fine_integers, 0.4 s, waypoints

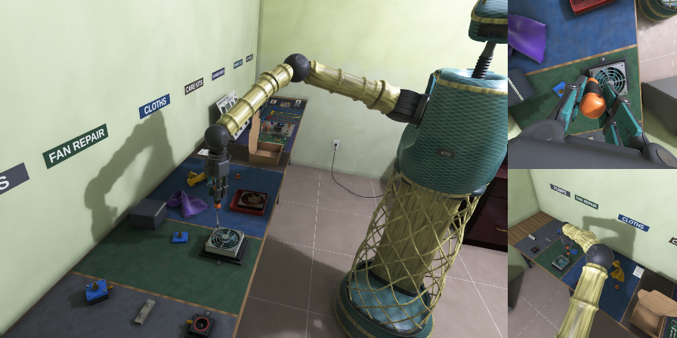R 821 -652 232, 0 1 -100, 13 99 1, 30. Base. Camera 1503 0 858, -71 -51 -48, -61 79 6
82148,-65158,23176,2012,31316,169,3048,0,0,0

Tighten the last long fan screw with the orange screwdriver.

82273,-65418,22888,15369,27378,44,0,-7,0,1
